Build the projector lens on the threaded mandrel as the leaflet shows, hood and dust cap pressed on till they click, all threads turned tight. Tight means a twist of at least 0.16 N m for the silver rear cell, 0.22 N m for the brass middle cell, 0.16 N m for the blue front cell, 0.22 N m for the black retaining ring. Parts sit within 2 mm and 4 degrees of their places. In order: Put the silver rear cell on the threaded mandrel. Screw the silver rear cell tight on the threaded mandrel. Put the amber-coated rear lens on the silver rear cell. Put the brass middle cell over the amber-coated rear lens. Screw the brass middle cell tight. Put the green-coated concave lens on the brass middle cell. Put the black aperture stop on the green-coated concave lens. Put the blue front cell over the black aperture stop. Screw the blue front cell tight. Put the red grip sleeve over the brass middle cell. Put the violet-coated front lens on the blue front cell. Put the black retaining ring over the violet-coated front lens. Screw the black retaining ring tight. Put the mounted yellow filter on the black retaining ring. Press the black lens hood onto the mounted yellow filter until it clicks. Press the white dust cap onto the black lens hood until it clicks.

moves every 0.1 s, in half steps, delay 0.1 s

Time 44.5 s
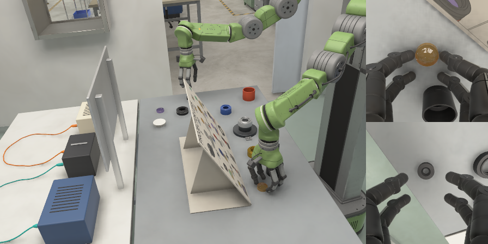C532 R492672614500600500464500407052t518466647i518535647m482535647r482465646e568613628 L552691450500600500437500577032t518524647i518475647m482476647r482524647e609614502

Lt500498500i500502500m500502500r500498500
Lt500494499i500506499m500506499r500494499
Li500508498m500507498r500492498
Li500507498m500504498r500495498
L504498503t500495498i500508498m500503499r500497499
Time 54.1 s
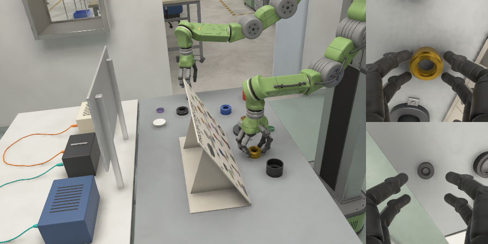C532 R492672614500600500464500407052t518466647i518535647m482535647r482465646e568613628 L550689493500600500404500471044t518530647i518470647m482469646r482530646e620631526

Lt500495500i500505500m500504500r500496500
Lt500495500i500505500m500504500r500496500
L502498502t500500499i500499500m500504500r500496500
Lm500499500r500495500
Lt500495499i500507498m500505499r500495499
Lt500490498i500514496m500510497r500491497
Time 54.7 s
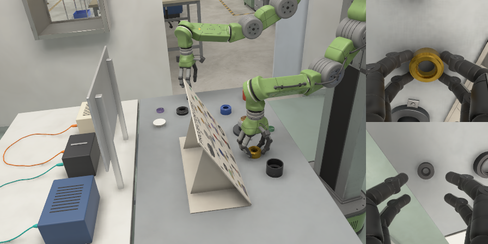C532 R492672614500600500464500407052t518466647i518535647m482535647r482465646e568613628 L550690493500600500404500471038t518526646i518472647m482472647r482525647e620631526

Lt500490498i500515496m500513497r500490497
hold
L502496500m500511497
L502486500
L502472502500496502500r500490497
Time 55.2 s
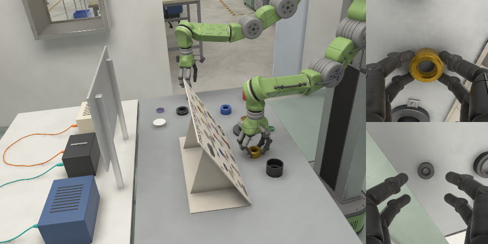C532 R492672614500600500464500407052t518466647i518535647m482535647r482465646e568613628 L550690493500600500404500471033t519524646i518475646m482474646r482524646e620631526

L502456512500484502500
L504444527500468500500
L503430545500452500500t500490497i500514496m500512497r500488496
L502422563500440500500t500489497i500516496m500514497r500487496
L500428579500436500500t500488496i500518495m500515496r500485495
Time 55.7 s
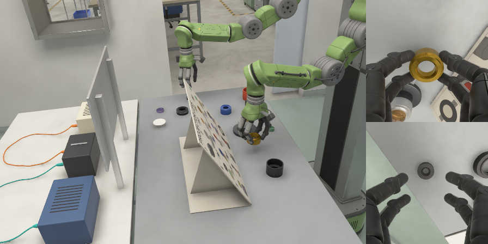C532 R492672614500600500464500407052t518466647i518535647m482535647r482465646e568613628 L551676500499600500416499446033t519524646i518475646m482474646r482524646e621630529

L496444590502436498500
L493468598502436498500m500515495
L492486600502436498500e493496531
L494504588502444498500e496500528
L495510570502456500500e497504522
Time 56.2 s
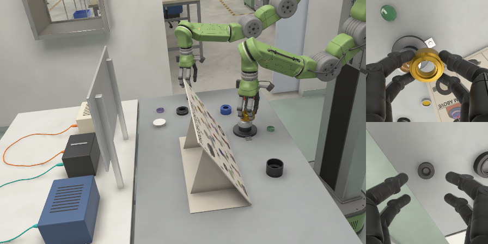C532 R492672614500600500464500407052t518466647i518535647m482535647r482465646e568613628 L549666524499600499460499409033t519524646i518475647m482475646r482524646e622629536

L498510548502470500500
L500502528502482500500
L502500514502492500500
hold
L502498498500500500500
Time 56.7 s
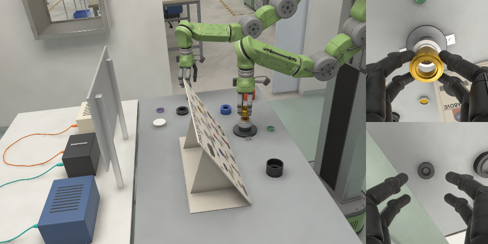C532 R492672614500600500464500407052t518466647i518535647m482535647r482465646e568613628 L548669534499600500479500402033t519524646i518475647m482475646r482524646e622630540

L502496498
hold
L502500500
L502506500
L502512500500500498500
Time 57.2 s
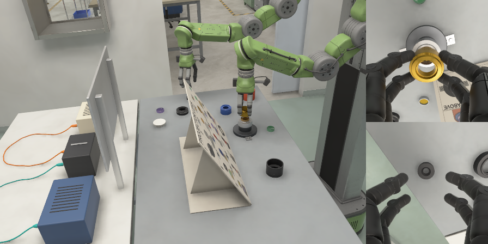C532 R492672614500600500464500407052t518466647i518535647m482535647r482465646e568613628 L548669533499600500479500402033t519524646i518475647m482475646r482524646e622630540

L502514500
L502514500
L504518501
L504520501
L502514500
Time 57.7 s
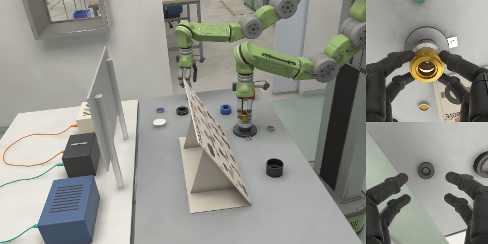C532 R492672614500600500464500407052t518466647i518535647m482535647r482465646e568613628 L548674533501600500479500402033t519524646i518475647m482475646r482524646e622632540

L502506500
hold
hold
L502502500500544500500
L502500500500590502500
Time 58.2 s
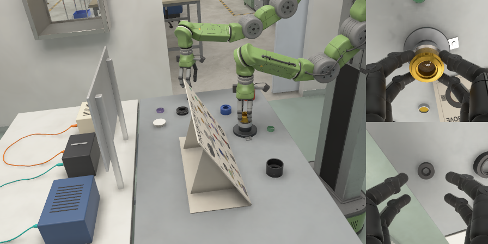C532 R492672614500600500464500407052t518466647i518535647m482535647r482465646e568613628 L548675533500600500476500403033t519524646i518475646m482475646r482523646e622633540

L502500500500610502500
L502500500500612500500
L502500498500610500500t499489497i501517495m501515496r501485496
L502500498500610500500i501517495m501514496r501485496
L502500498500610500500i501517495m501515496r501485496
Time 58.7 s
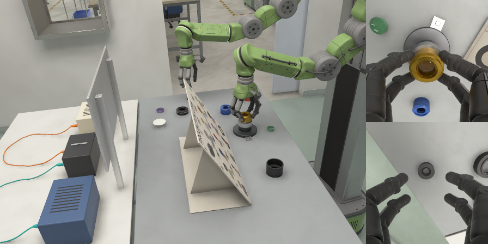C532 R492672614500600500464500407052t518466647i518535647m482535647r482465646e568613628 L548675534500600500405500467032t519523646i518475646m482475646r482523646e623630540

L502500498500610500500i501517494m501515495r501486495
L502500498500610500500i501517494m501515495r501486495
L502500498500610500500i501517494m501515495r501485495
L502500498502610500500i501517495m501515496r501485496
L502500498502612500500i502517495m502515496r502485496
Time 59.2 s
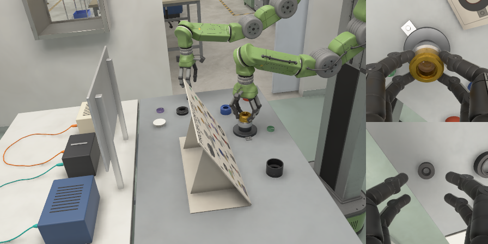C532 R492672614500600500464500407052t518466647i518535647m482535647r482465646e568613628 L548675534500600500422500563033t519524646i518475646m482475646r482523646e624627540

L500500498500610502500i502517495m502515496r502485496
L500502498500610502500t499491498i501513497m501511497r501489497
L500502498500610500500t500497499i500504499m500504499r500496499
L500502498500602500500t500501500i500499500m500499500r500501500
L500502498500566500500t500501500i500499500r500501500
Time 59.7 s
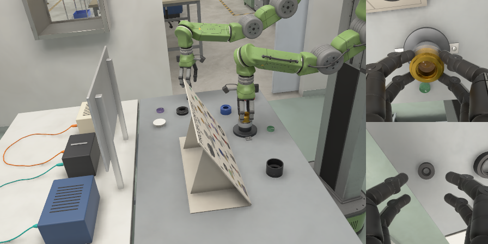C532 R492672614500600500464500407052t518466647i518535647m482535647r482465646e568613628 L548675534500600500512500599034t519525647i518475646m482475646r482525646e624624540

Lt500502500i500498500m500498500r500501500
L502500498500504500500t500502500i500498500m500498500r500501500
Lt500506500i500494500m500494500r500505500
Lt500506500m500494500r500506500
Lm500496500r500506500
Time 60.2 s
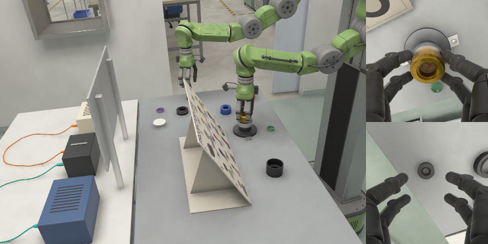C532 R492672614500600500464500407052t518466647i518535647m482535647r482465646e568613628 L548676533500600500532500595043t519530647i518470647m482470646r482529647e625623540

Li500498500r500503500
L502498500500474500500t499501500r500501500
L502498502500432500500
L502496502500400500500
L504496501500390500500
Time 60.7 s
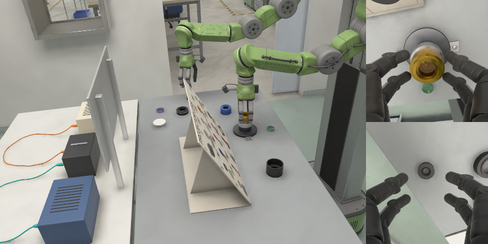C532 R492672614500600500464500407052t518466647i518535647m482535647r482465646e568613628 L548676534500600500500500600049t518533647i518468647m482468646r482533646e625624540

L504498501500388500500
L502498500500388500500
L502498500498388500500
L502498500500388500500
L502498500500388500500
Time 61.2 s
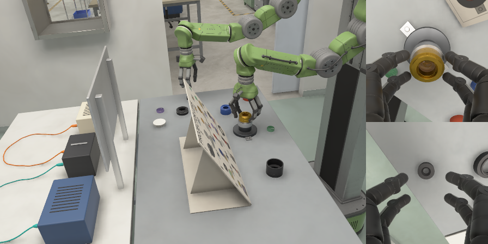C532 R492672614500600500464500407052t518466647i518535647m482535647r482465646e568613628 L548676534500600500414500551049t518533647i518468647m482468646r482533646e624627540

L502498498500386500500
L502500498500388500500
L502500500500388500500
L502500500500388500500
L502498500500388500500
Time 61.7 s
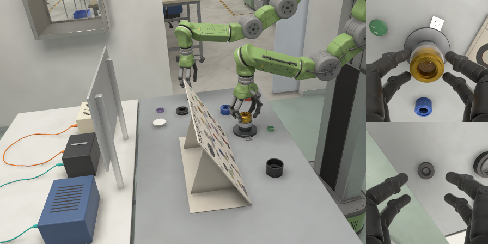C532 R492672614500600500464500407052t518466647i518535647m482535647r482465646e568613628 L548675534500600500412500452049t518533647i518468647m482468646r482533646e624630540

L502498500500388500500
L502498500500390500500
L504500501500390500500
L502498500500388500500
L502498500500388500500
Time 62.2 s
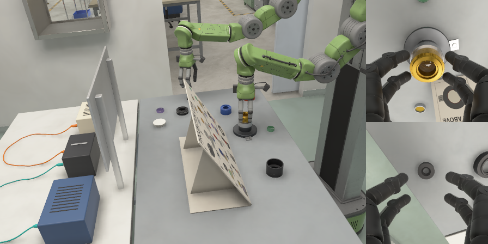C532 R492672614500600500464500407052t518466647i518535647m482535647r482465646e568613628 L548675534500600500496500400049t518533647i518468647m482468646r482533646e623633540

L502498500500388500500
L502500498500388500500
L502498498500388500500
L502498500502388500500
L502498500500388500500
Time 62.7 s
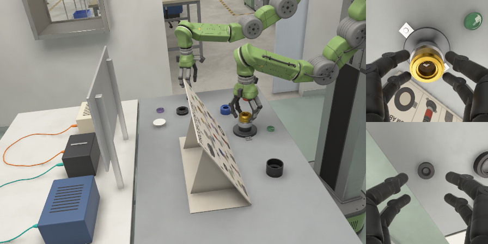C532 R492672614500600500464500407052t518466647i518535647m482535647r482465646e568613628 L548675534500600500584500445049t518533647i518468647m482468646r482533646e622635540

L502498500500388500500
L502498500500388502500
L504500499500388500500t500495500i500505500m500504500r500495500
L502498498500388500500
L502498500500406500500t500495500i500505500m500504500r500495500
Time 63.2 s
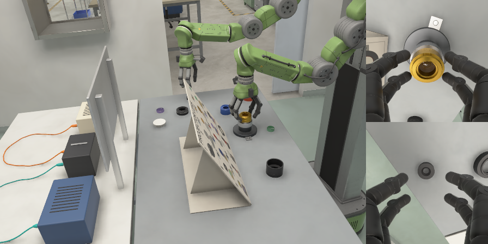C532 R492672614500600500464500407052t518466647i518535647m482535647r482465646e568613628 L548675534500600500590500544045t518531647i518470647m482469646r482531647e622636540

L502498500500436502500t500495500i500505500m500504500r500495500
L502498500500466500500t500495500i500505500m500504500r500495500
L504498501500488500500t500495500i500505500m500504500r500495500
Lt500499500i500501500m500500501r500499500
Lt500495498i500507498m500506498r500494498
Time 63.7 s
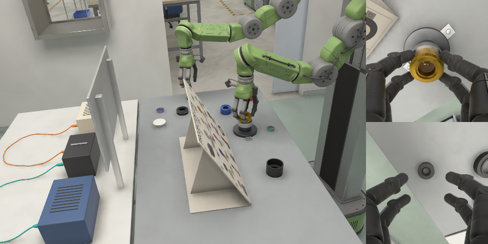C532 R492672614500600500464500407052t518466647i518535647m482535647r482465646e568613628 L548675534500600500564500577035t518525647i518474647m482473647r482526647e622636540

Lt500491497i500514496m500513496r500488496
Li500513496
L502498498m500511497r500489497
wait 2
L502498498500542500500t500491497i500513496m500511497r500488497
L502498498500586500500m500512497
L504498499500606500500t500490497i500514496m500513497r500486496
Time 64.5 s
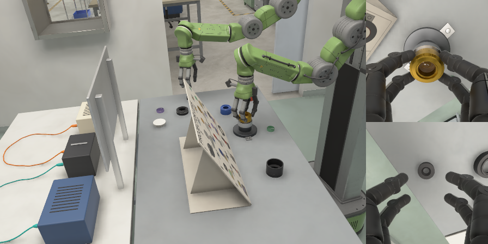C532 R492672614500600500464500407052t518466647i518535647m482535647r482465646e568613628 L548676534500600500573500568032t518524646i518476646m482475646r482525646e622636540

L502498498500606500500t500489497i500516495m500514496r500485496
L502498498500606500500i500517494m500515495r500484495
L502496498500606500500
L502498498500606500500
L502498498500606500500
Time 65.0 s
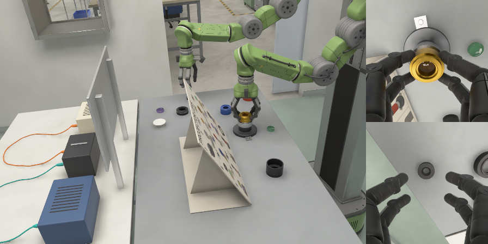C532 R492672614500600500464500407052t518466647i518535647m482535647r482465646e568613628 L548676534500600500598500478032t519524646i518476646m482475646r482524646e622635540

L502496498500606500500
L502496498500606500500
L502498498500608500500
L502498498500606500500
L502496498500606500500
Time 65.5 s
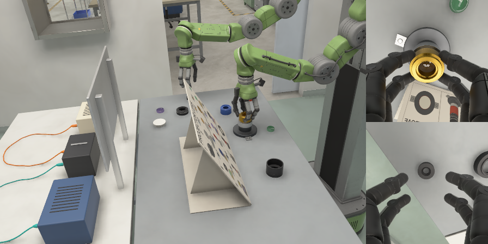C532 R492672614500600500464500407052t518466647i518535647m482535647r482465646e568613628 L548676534500600500536500407032t519524646i518476646m482476646r482524646e623634540

L502496498500606500500
L502496498500606500500
L502496498500606500500
L502496498500606500500
L502496498502606502500
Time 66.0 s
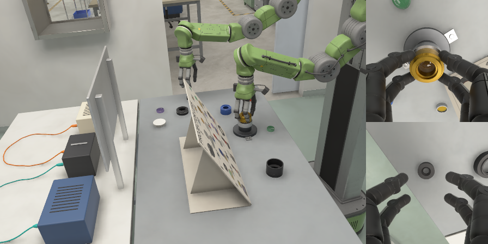C532 R492672614500600500464500407052t518466647i518535647m482535647r482465646e568613628 L548676533500600500443500418032t519523646i518476646m482475646r482524646e623632540

L502496500502606500500
L502496500500608500500
L504496501500608500500
L504496499500606502500
L504496499500606500500
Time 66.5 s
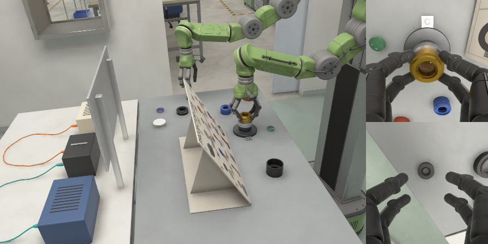C532 R492672614500600500464500407052t518466647i518535647m482535647r482465646e568613628 L548676533500600500400500502032t519524646i518476646m482475646r482524646e624629540

L504496499500606500500
L502496498500606500500
L502496498500606500500t499489496i501516495m501514496r501484495
L504496499500606500500i501516495m501515496r501484495
L504496499500606500500t499492497i501513496m501511497r501488496
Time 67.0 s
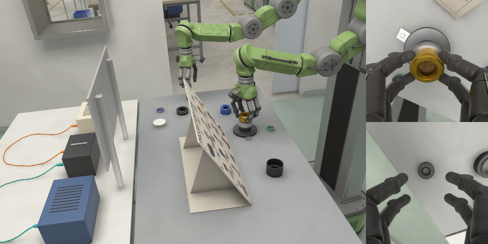C532 R492672614500600500464500407052t518466647i518535647m482535647r482465646e568613628 L548676533500600500445500584032t519524646i518476646m482476646r482525646e624626540

L504496499500606500500t500497499i500504499m500504499r500496499
L504496499500598500500t501500500i500499500m500499500r500501500
L504496501500562500500t500501500m500498500r500501500
L504498501500524500500t500501500i500498500m500498500r500501500
Lt500502500i500498500m500497500r500502500
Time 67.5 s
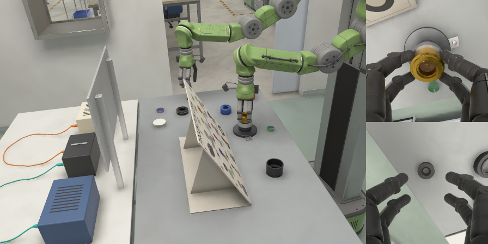C532 R492672614500600500464500407052t518466647i518535647m482535647r482465646e568613628 L548675533500600500526500596035t519526647i518474646m482474646r482527646e625623540

Lt500506500i500495500m500494500r500505500
Lt499508500i500493500r500505500
Lt499505500i500495500r500504500
L502498498500498500500
L502498500500468502500
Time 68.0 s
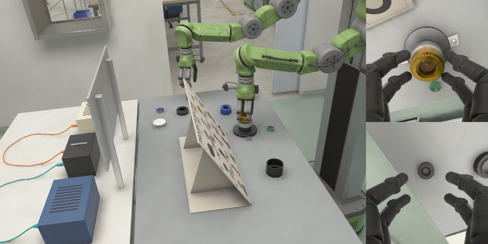C532 R492672614500600500464500407052t518466647i518535647m482535647r482465646e568613628 L548675533500600500528500596050t519533647i518468646m482468646r482532646e625623540

L502498500502424502500
L502500500502396500500
L500500500502390500500
L500500500500388500500
L502500498500388500500
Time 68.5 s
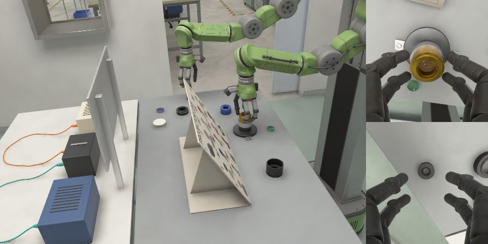C532 R492672614500600500464500407052t518466647i518535647m482535647r482465646e568613628 L548675534499600501463499593050t518533647i518467646m482468646r482532646e625625540

L502498500500388500500
L504498501500390500500
L504498501500390498500
L502498500502388500500
L502500500500388500500
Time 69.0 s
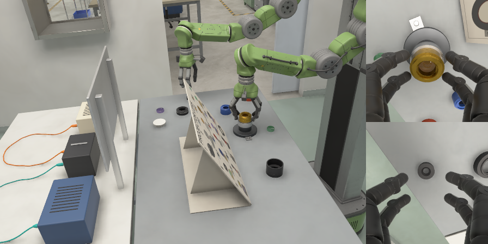C532 R492672614500600500464500407052t518466647i518535647m482535647r482465646e568613628 L548676534500600500401499516050t518533647i518467646m482468646r482532646e624628540

L502500498500388500500
L502498500500390498500
L502498500500388498500
L502498500502388500500
L502500498500390500500
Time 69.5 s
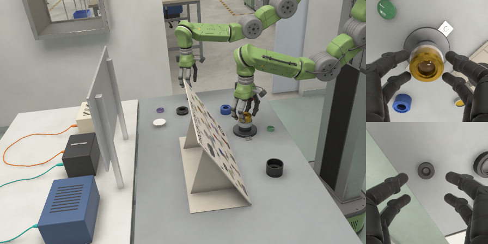C532 R492672614500600500464500407052t518466647i518535647m482535647r482465646e568613628 L548676534500600500435500424050t518533647i518467646m482468646r482532646e623631540

L502498498500390500500
L502498500500388500500
L502498500502388500500
L502500500502388500500
L502500500500390500500
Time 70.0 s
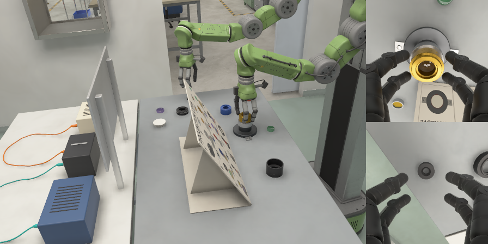C532 R492672614500600500464500407052t518466647i518535647m482535647r482465646e568613628 L548676533499600500531501405050t518533647i518467646m482468646r482532646e623634540

L502498500500390498500
L502498500502388500500
L502498498502388500500
L502498500500388500500
L502498500500388498500t500499500i500501500r500499500
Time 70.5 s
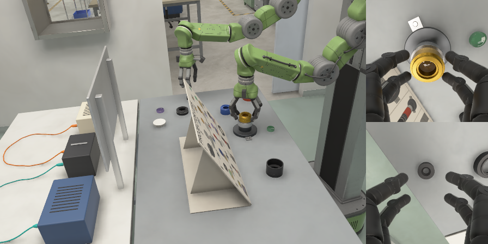C532 R492672614500600500464500407052t518466647i518535647m482535647r482465646e568613628 L548676533499600501597501478050t518533647i518467646m482468646r482532646e622635540

L502498500500390500500t500495500i500505500m500504500r500495500
L504498499500390500500
L502498500500412500500t500495500i500505500m500504500r500495500
L502500500500444500500t500495500i500505500m500504500r500495500
L502500500500472500500t500495500i500505500m500504500r500500501
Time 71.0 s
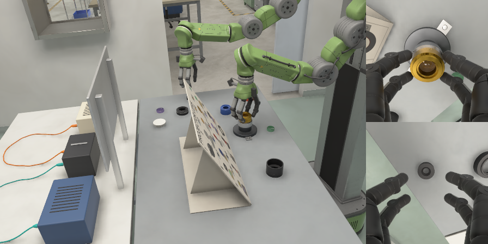C532 R492672614500600500464500407052t518466647i518535647m482535647r482465646e568613628 L548676533500600500574500567041t518528647i518472647m482471646r482528646e622636540

L502498498t500495500i500505500m500504500r500501500
Lt500500499i500499500m500504501
Lt500495498i500505498m500504499r500493498
Lt500491497i500512496m500510497r500486496
L502498500500530502500t500487496i500516495m500514495r500482495
L502496500500574502500t500491498i500511497m500510497r500488497
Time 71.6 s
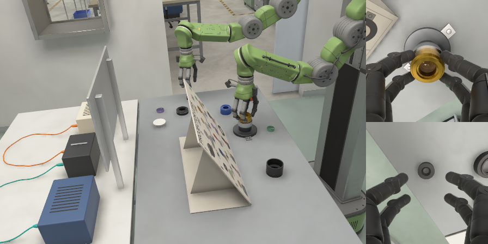C532 R492672614500600500464500407052t518466647i518535647m482535647r482465646e568613628 L548676533500600500565500576034t518525646i518475646m482475646r482526646e622636540

L502496498500600500500i500512497r500488497
L502496498500606500500t500490497i500513496m500512496r500486496
L502498498500606500500t500489497i500515496m500513496r500485496
L502496498500606502500t499488496i500517495m500514495r500484495
L502496498500606502500
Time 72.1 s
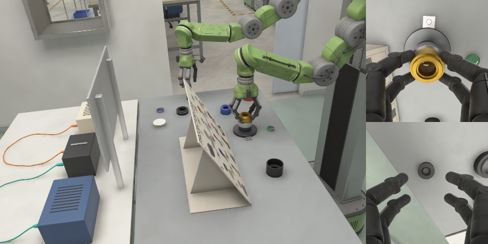C532 R492672614500600500464500407052t518466647i518535647m482535647r482465646e568613628 L548676534500600500600500503032t519524646i518476646m482476646r482525646e622636540

L502496498500606500500
L502496498500606500500
L500496498500606502500
L500496498500608502500
L500496500498606502500
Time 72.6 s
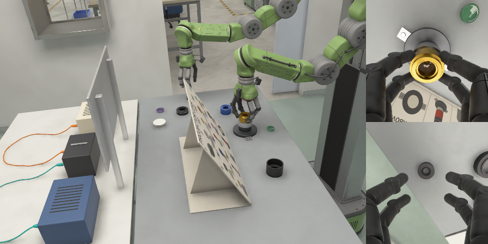C532 R492672614500600500464500407052t518466647i518535647m482535647r482465646e568613628 L548676534500600501558501419032t519524646i518476646m482475646r482525646e623634540

L500496500498606502500
L500496500500606500500
L500496500500606500500
L502496500500606502500
L502496500500608502500
